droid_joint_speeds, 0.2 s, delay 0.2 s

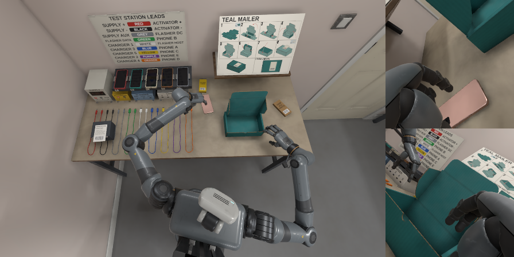R joints -3 56 15 124 96 -49 -29, 542 -267 939, 42 41 -81, 56 59 59, 67, tips 17 5 124, 27 88 125, 6 89 125, -16 88 121. L joints 62 64 -51 96 87 -56 -18, 675 186 919, 19 7 -98, -54 84 -5, 60, tips 17 6 124, 28 -98 125, 6 -44 75, -13 -40 66. Torso joints 534. Base. Camera 67 38 1940, 39 13 -91, 23 -97 -3

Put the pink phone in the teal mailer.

[0.01, 0.00, -0.01, -0.01, 0.00, 0.00, 0.00, 0.31, 0.000, 0.000, 0.000, 0.000, 0.000, 0.000, 0.000, 0.000, 0.000, 0.000, 0.000, 0.000, 0.15, -0.57, -0.13, -0.77, -0.07, 0.09, -0.28, 0.37, 0.000, 0.000, 0.000, 0.000, 0.000, 0.000, 0.000, 0.000, 0.000, 0.000, 0.000, 0.000, 0.000, 0.000, 0.000, 0.00]
